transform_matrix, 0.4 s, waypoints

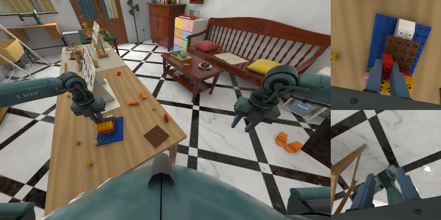R 358 -307 145, 0 0 -100, -45 -89 0, 39. L 448 306 90, -1 0 -100, 23 -97 0, 15. Base. Head -1 46. Camera 110 -2 506, 69 -2 -72, -3 -100 0
right matrix: 0.894 -0.448 -0.005 0.358 -0.448 -0.894 -0.002 -0.307 -0.004 0.004 -1.000 0.145; gripper: 0.039
left matrix: 0.972 0.233 -0.005 0.448 0.233 -0.972 -0.001 0.306 -0.005 -0.001 -1.000 0.090; gripper: 0.015
base: 0.000 0.000 0.000
head: -0.026 0.804

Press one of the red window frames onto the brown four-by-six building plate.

left matrix: 0.972 0.234 -0.005 0.447 0.234 -0.972 -0.008 0.307 -0.007 0.007 -1.000 0.084; gripper: 0.000
